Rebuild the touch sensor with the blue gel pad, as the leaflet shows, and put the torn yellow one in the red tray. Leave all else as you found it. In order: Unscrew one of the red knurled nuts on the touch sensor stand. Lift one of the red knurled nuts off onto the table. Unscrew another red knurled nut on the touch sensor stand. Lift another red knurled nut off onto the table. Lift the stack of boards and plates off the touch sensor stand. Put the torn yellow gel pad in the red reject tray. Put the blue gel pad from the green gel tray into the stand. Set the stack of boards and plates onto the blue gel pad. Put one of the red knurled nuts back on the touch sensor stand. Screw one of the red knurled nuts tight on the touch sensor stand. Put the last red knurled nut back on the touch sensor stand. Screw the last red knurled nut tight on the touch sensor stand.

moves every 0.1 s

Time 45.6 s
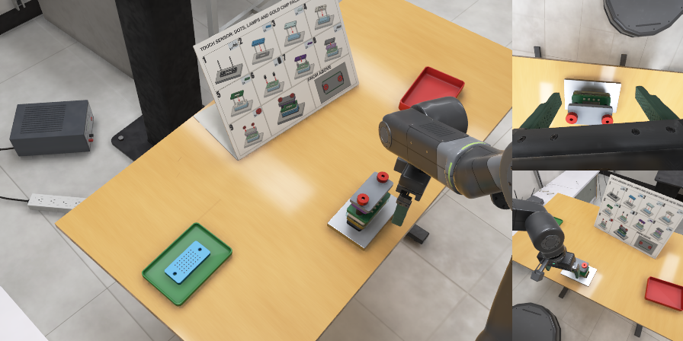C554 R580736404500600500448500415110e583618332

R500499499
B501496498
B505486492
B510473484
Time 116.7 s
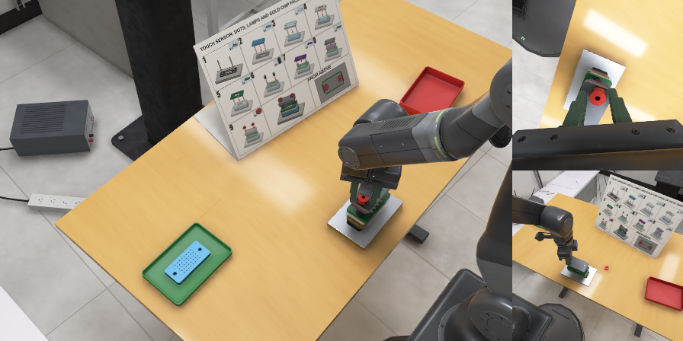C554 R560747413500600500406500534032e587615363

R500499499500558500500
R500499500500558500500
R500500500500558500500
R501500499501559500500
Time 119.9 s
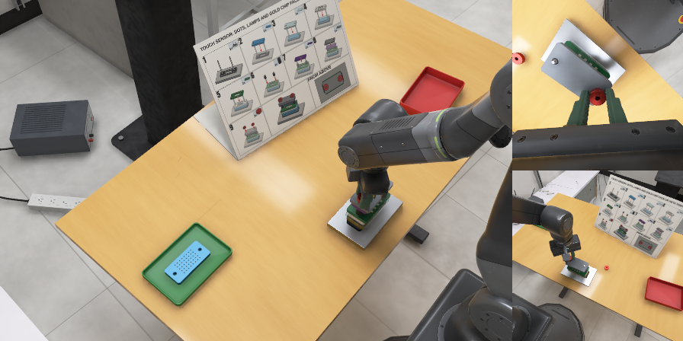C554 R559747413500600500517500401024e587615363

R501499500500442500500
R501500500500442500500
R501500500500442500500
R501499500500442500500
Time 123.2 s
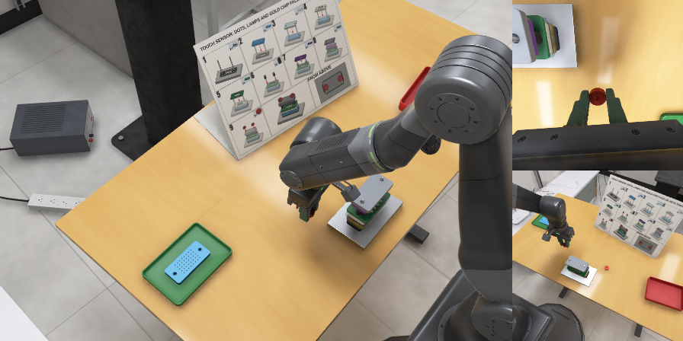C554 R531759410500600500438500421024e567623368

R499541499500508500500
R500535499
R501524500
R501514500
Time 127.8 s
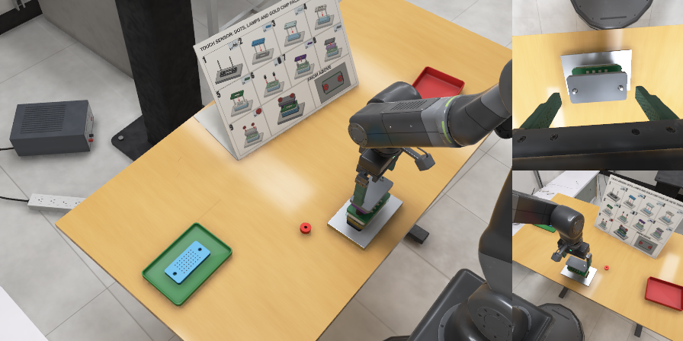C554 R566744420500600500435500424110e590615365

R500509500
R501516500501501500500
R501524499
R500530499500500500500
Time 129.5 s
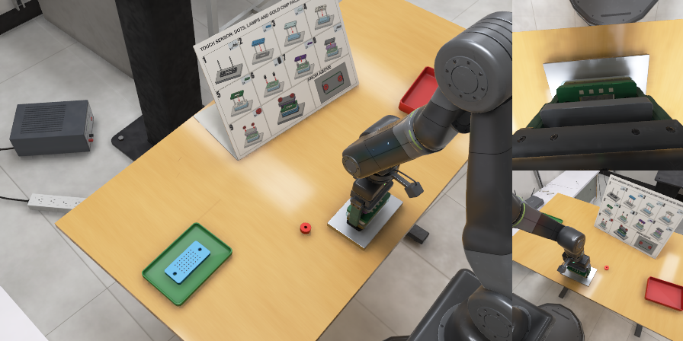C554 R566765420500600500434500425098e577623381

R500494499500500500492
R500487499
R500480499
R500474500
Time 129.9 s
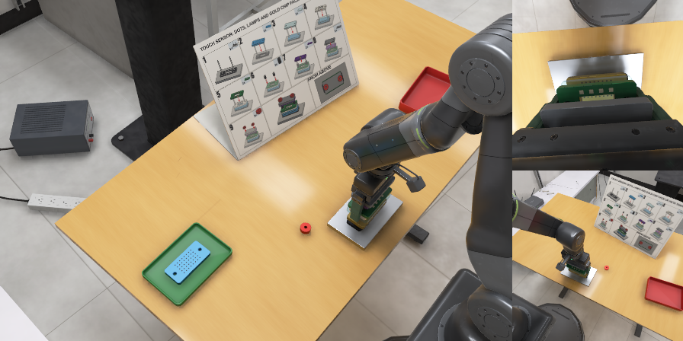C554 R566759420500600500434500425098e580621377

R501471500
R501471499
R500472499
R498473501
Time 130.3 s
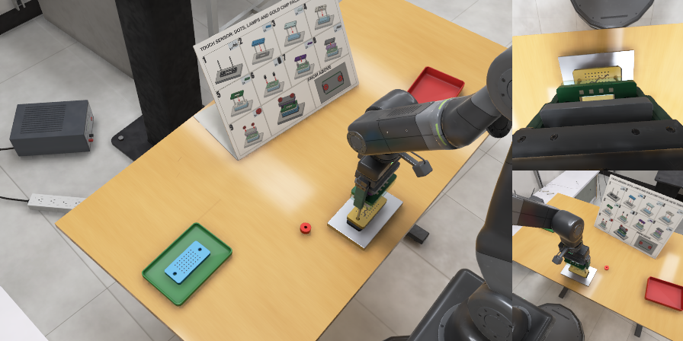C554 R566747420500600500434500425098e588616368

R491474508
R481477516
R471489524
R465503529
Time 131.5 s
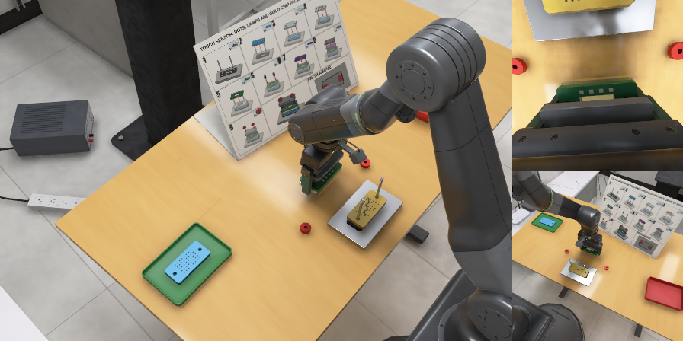C554 R541767441500600500434500425098e565634391

R501508499
hold
hold
hold
R500504499
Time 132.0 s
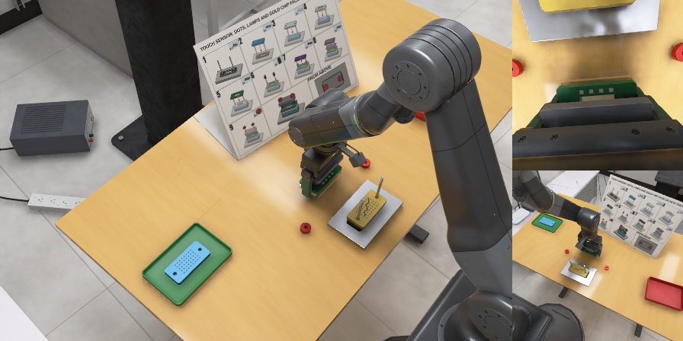C554 R541769441500600500434500425098e564635392

R500509499
R500510499
R501508499
R501505499
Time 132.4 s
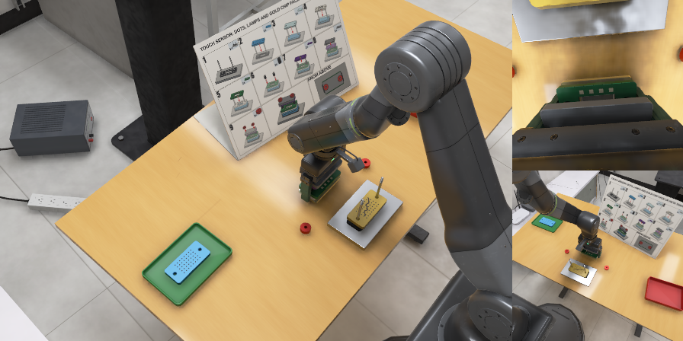C554 R541773441500600500434500425098e562637394

hold
hold
R500499499
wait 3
R501499500500500500512
hold
hold
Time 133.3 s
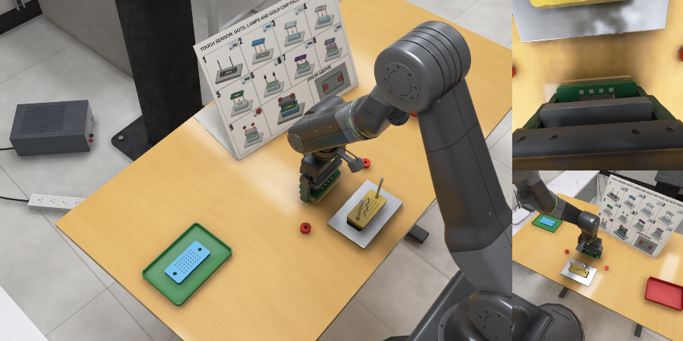C554 R541773441500600500434500425110e562637395

hold
R500497499
R500490499
R500479499
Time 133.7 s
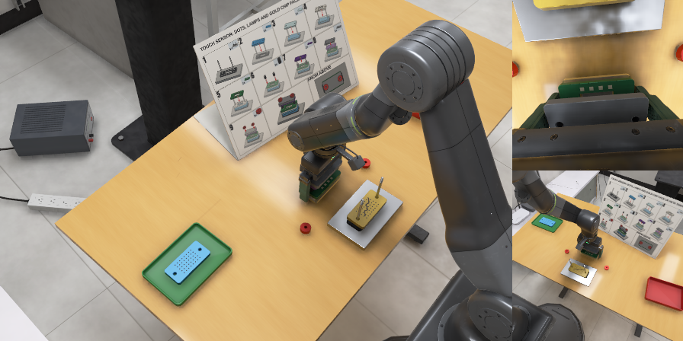C554 R541770441500600500434500425110e563636393

R501468499
R501461499
R501458499
R505456496
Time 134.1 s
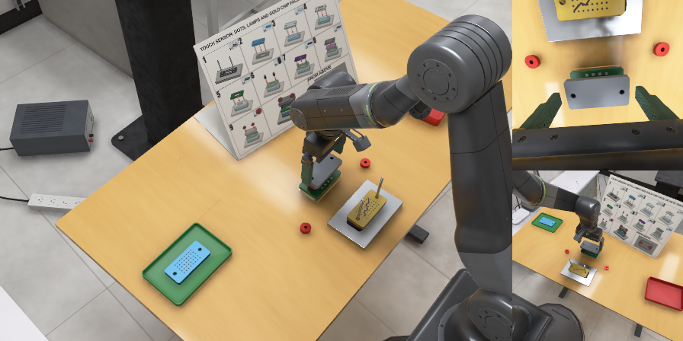C554 R542753441500600500434500425110e570628386

R514454488
R525459478
R536475469
R541491464
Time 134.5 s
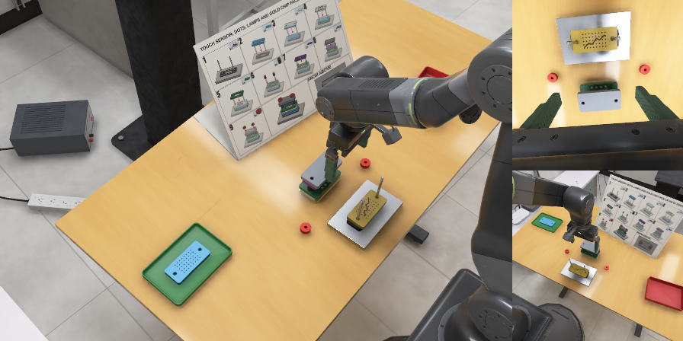C554 R552739432500600500434500425110e583618371

R541501465
R533507471
R519512483
R507513494
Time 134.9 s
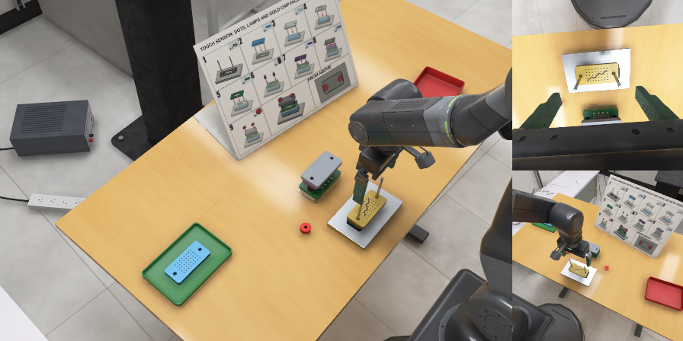C554 R566743420500600500434500425110e591614364

R502508499
hold
hold
hold
R500509500
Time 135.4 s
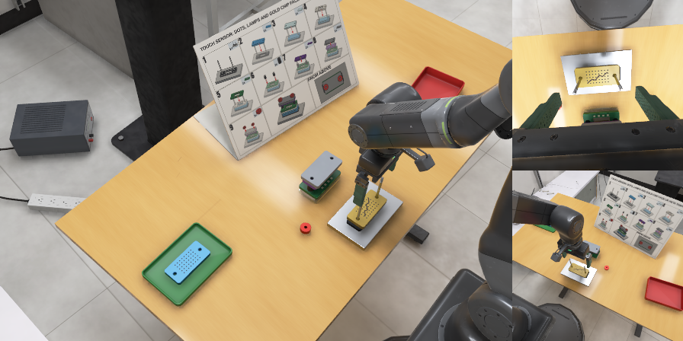C554 R566744420500600500434500425110e590615365

R500519500
R500527500
R500532499
R500533499
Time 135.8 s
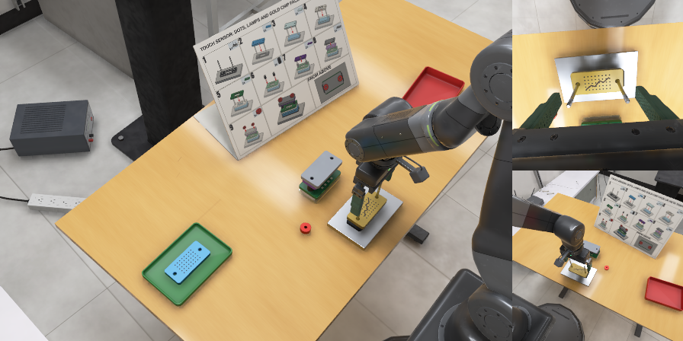C554 R566755420500600500434500425110e583619373

R500531500
R500524500
R500516499
R500508499
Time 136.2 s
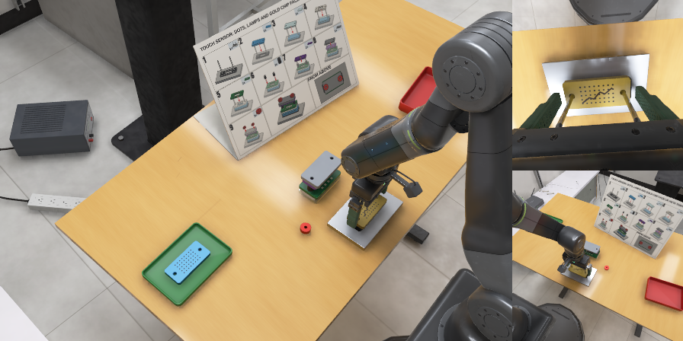C554 R566767420500600500434500425110e576624382

hold
hold
R501499499
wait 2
R500499500500500500485
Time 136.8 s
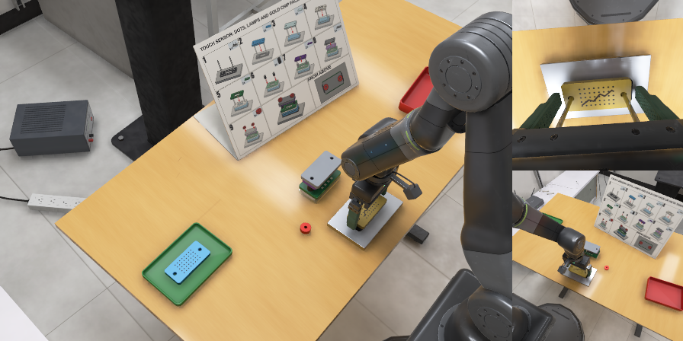C554 R566767420500600500434500425110e576624382

hold
hold
R501500499
hold
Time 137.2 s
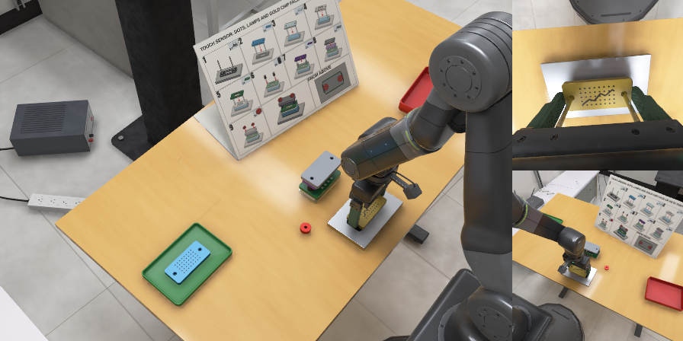C554 R566767420500600500434500425097e576624382

hold
R500496499500500500496
R500489499
R500480500
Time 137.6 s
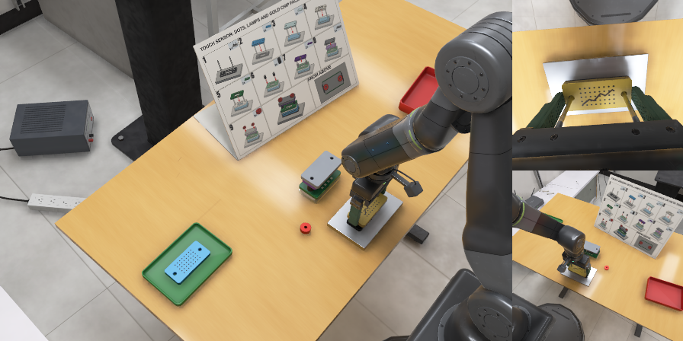C554 R566764420500600500434500425098e577623381

R501473499
R501470499
R500470499
R500470499
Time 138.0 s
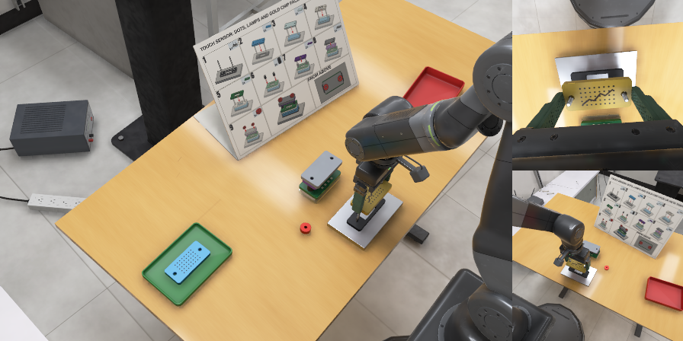C554 R566751420500600500434500425098e585617371

R501469500
R505471507
R513474520
R521481535500499500500
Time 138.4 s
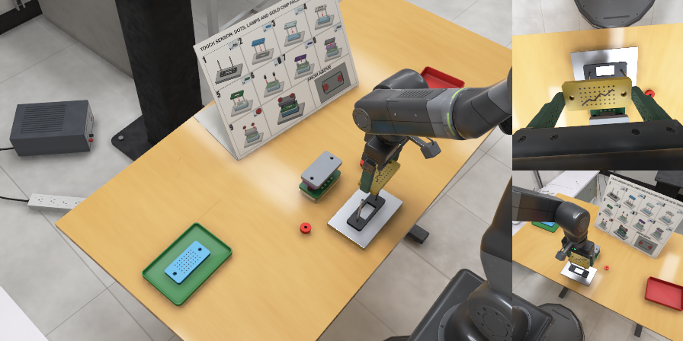C554 R570738426500600500434500425098e592614365

R528491547
R531498553501499500500
R533500555501498500500
R533500555
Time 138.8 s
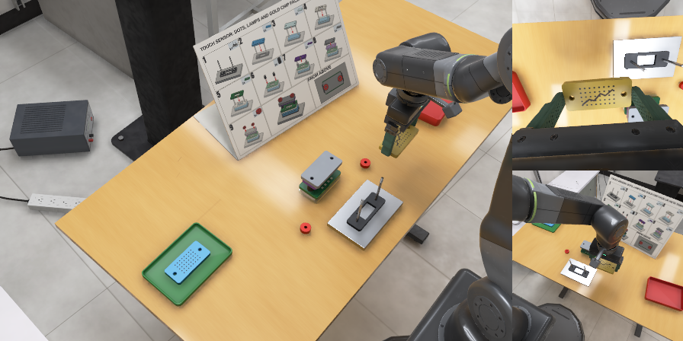C554 R584737449499600500436499423098e594618378

R533500554501498499500
R533500554
R533500555500499500500
R532500555500498500500
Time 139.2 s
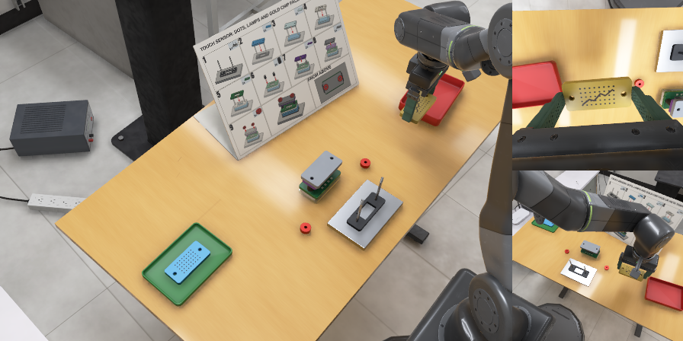C554 R599737474499600499438499421098e598625395

R532500554
R532501553501499499500
R532504551501498499500
R529512547
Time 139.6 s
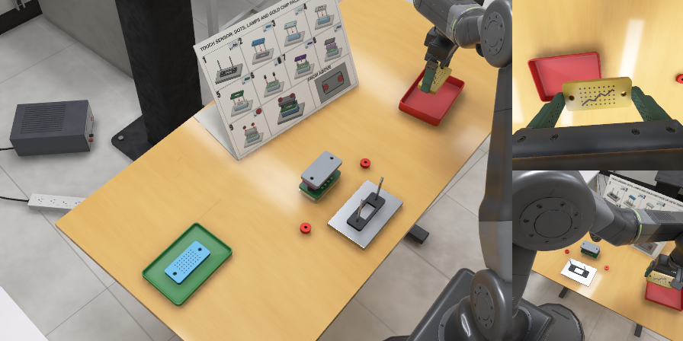C554 R614739497500600499440500420098e603637413

R524523541501499500500
R518534530
R512541519
R506538510
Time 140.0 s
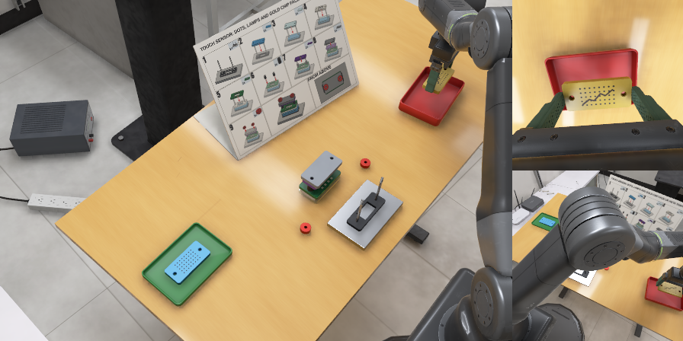C554 R621755509500600499441499419098e607652427

R502529504501499500500
R500516500
R500506499
hold
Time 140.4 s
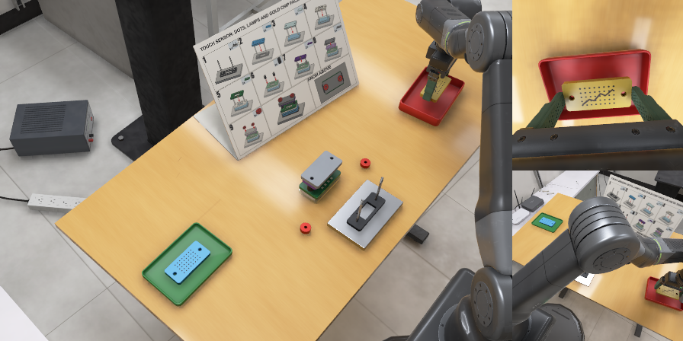C554 R622761510500600500442500419098e607657430

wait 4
R499498498
hold
hold
hold
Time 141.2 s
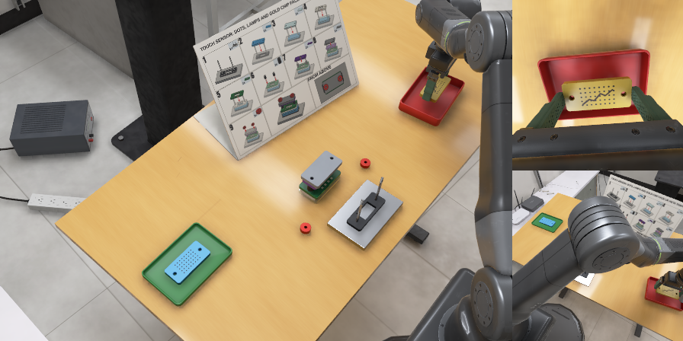C554 R621761510500600500442500419098e607657430

R501505500
R501511501
R500516501
R500518500
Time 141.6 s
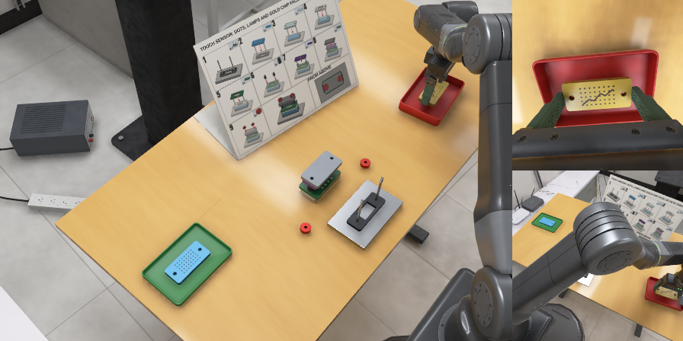C554 R621767511500600500442500419098e607660432

R500516499
R500511498
R500505498
hold
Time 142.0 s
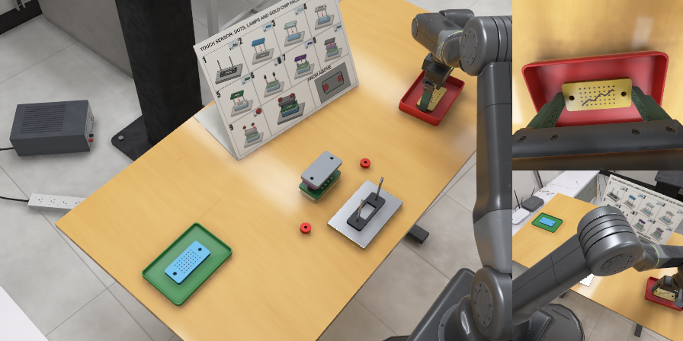C554 R621772511500600500442500419098e607662434

R500500499
hold
R500500499500500500512
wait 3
R500497499
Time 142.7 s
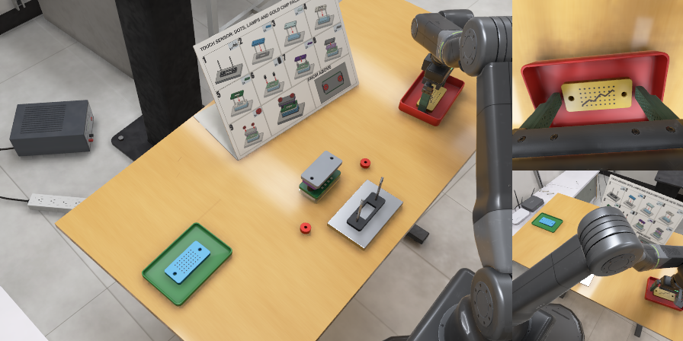C554 R621772511500600500441500419110e607663434

R500488499
R500477498
R497462496
R492451492
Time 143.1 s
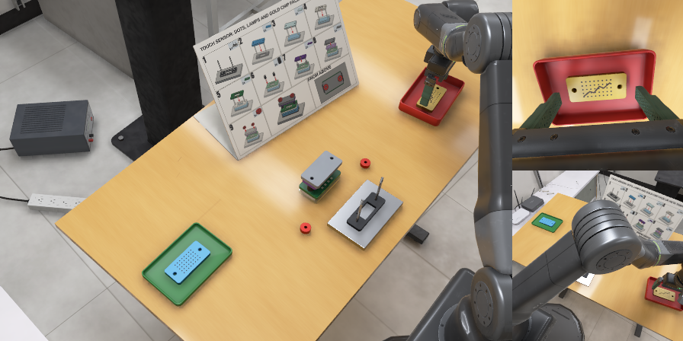C554 R621762510500600500441500419110e607657431

R478455481
R463466469
R453481462500501500500
R451493460
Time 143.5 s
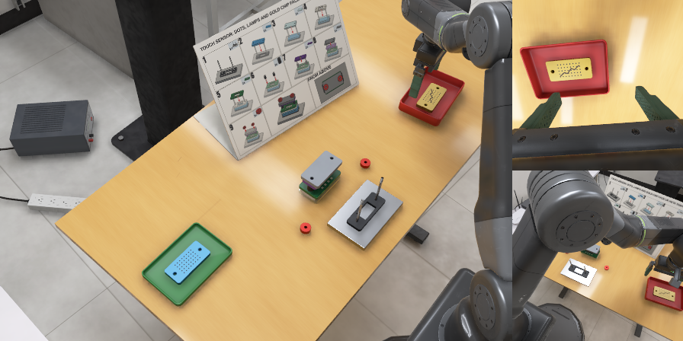C554 R606747499500600501441501419110e600643418

R450499458
R449499458500501500500
R449499458
R450499458499501501500
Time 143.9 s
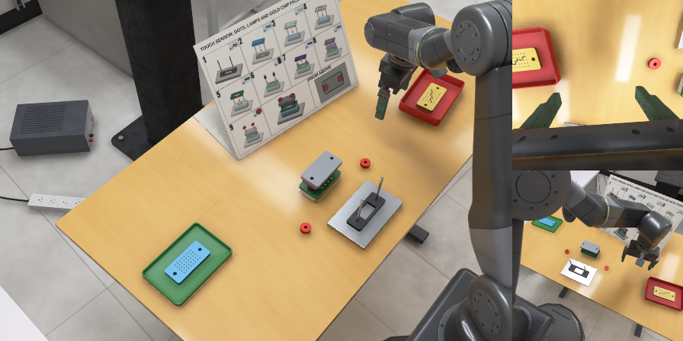C554 R583747481501600501440501420110e589634406

R450499458499501501500
R450499458500501500500
R449499458500501500500
R449500458
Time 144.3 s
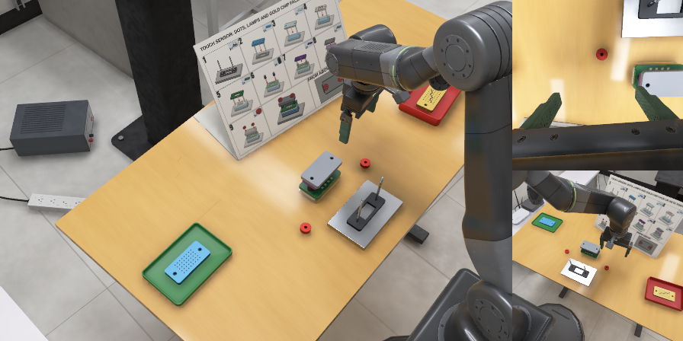C554 R560747463501600501439501421110e580629394

R450500458500501501500
R450499458
R449499459499501500500
R449499459499501500500
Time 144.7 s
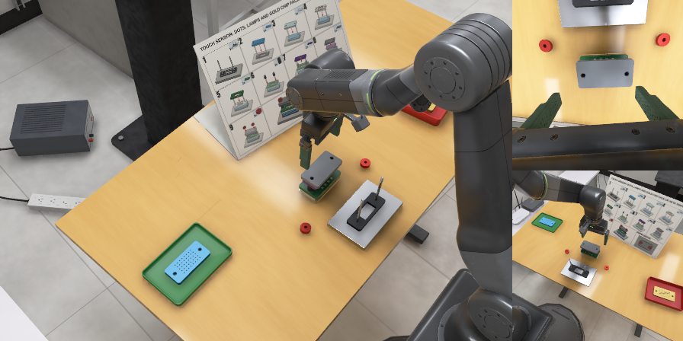C554 R537747445501600501437501422110e570627384

R449499459500501501500
R450499459500501501500
R450500459
R449500459
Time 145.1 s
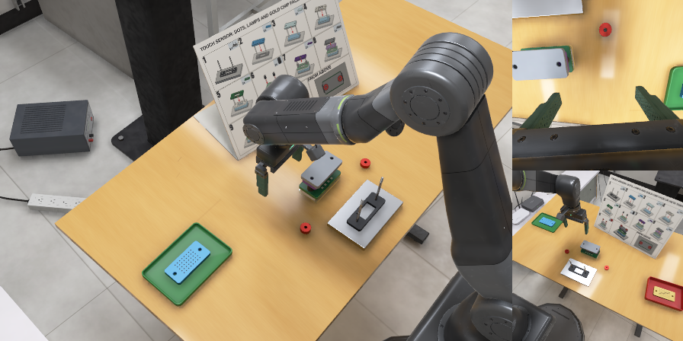C554 R514747427501600501436501423110e561628375

R449499459500501501500
R450499459
R450499459499501501500
R449500459499501500500
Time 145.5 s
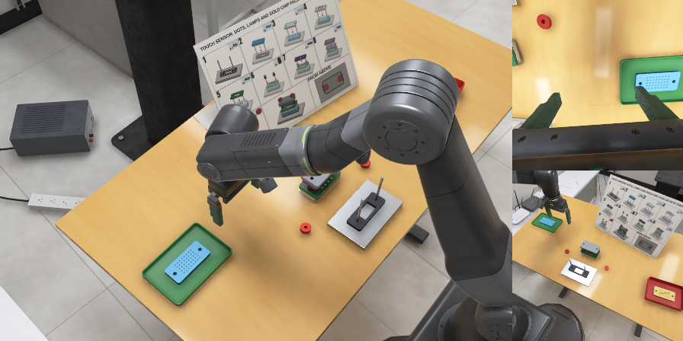C554 R491747409500600501435501424110e550632366

R450502460500501500500
R453507462500501501500
R463519470
R474531479
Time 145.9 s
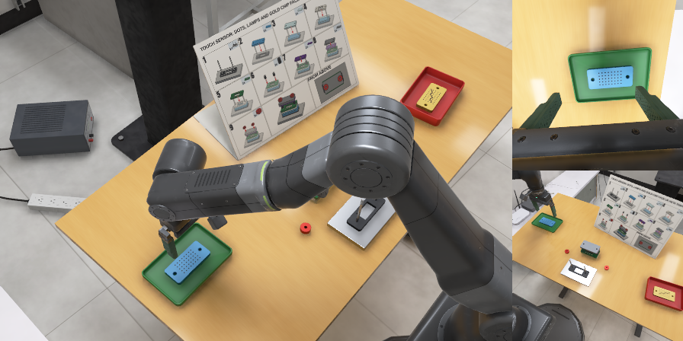C554 R470752393500600501434501425110e538640359

R486531489
R495523496
R500512499
R502503500
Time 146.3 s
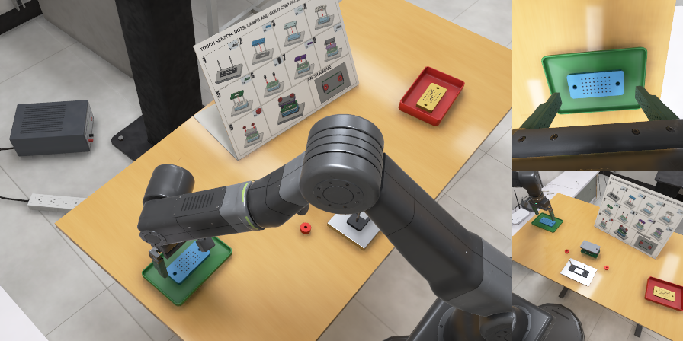C554 R466762390500600501434501425110e531646358

hold
hold
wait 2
R501499501
R502499502
